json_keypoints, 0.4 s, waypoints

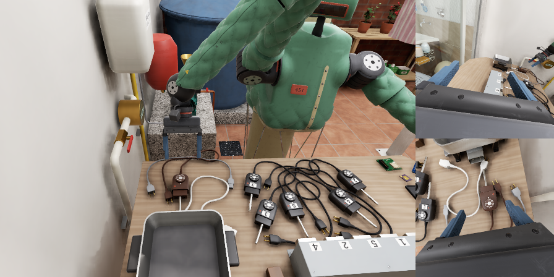R 504 -510 123, 48 3 -88, 8 -100 0, 90. L 828 142 275, 30 -95 -7, -95 -30 -4, 110. Camera 1050 -459 642, -77 4 -64, 1 100 4
{"right": {"points": [446.7, -514.3, 228.2, 499.5, -455.4, 122.4, 508.1, -565.3, 123.0]}, "left": {"points": [791.4, 255.8, 283.2, 765.8, 122.2, 272.5, 889.7, 161.2, 277.9]}}

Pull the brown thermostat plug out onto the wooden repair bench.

{"right": {"points": [442.6, -510.7, 251.7, 495.0, -451.4, 146.0, 503.7, -561.3, 146.2]}, "left": {"points": [792.1, 254.8, 283.1, 766.5, 121.3, 272.1, 890.3, 160.3, 277.6]}}
